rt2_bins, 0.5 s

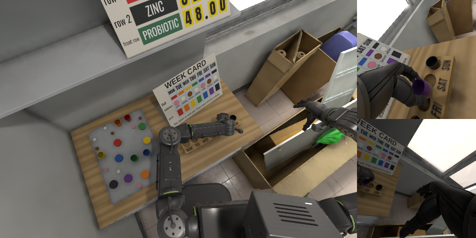R 420 -316 371, 0 0 -100, 100 0 0, 81, tips 13 -10 103, 18 89 104, 3 90 105, -11 90 102, -24 88 86. L 531 -85 67, -1 1 -100, -98 20 1, 33, tips 13 -15 105, 20 -61 105, 5 -60 105, -8 -36 47, -18 -35 42. Base. Camera 174 173 1009, 39 0 -92, -6 -100 -3

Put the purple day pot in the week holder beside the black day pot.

0 128 128 128 128 128 128 0 128 128 128 128 128 128 128 128 128 128 128 128 128 128 128 133 119 126 128 128 128 196 128 132 129 128 127 129 128 126 129 127 127 127 128 128 128 128 128 128
